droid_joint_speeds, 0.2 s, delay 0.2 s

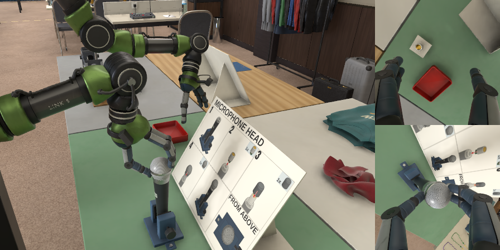R joints -13 -17 121 4 -110 26, 401 -169 205, 53 -10 -84, 82 -18 54, 44, tips 0 -32 145, 12 28 146, -12 29 146. L joints 9 24 61 31 -111 40, 583 233 145, 13 -9 -99, -68 -73 -2, 126, tips 0 75 145, 12 -74 147, -12 -74 147. Torso joints 816. Base. Camera 333 -773 632, 19 86 -46, 98 -21 1

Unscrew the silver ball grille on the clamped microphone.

[0.40, 0.20, -0.16, -0.29, 0.13, -2.58, 0.77, 0.000, 0.000, 0.000, 0.000, 0.000, 0.000, 0.000, 0.000, 0.000, 0.00, 0.00, -0.01, 0.00, 0.00, 0.00, 0.00, 0.000, 0.000, 0.000, 0.000, 0.000, 0.000, 0.000, 0.000, 0.000, 0.000, 0.000, 0.000, 0.00]
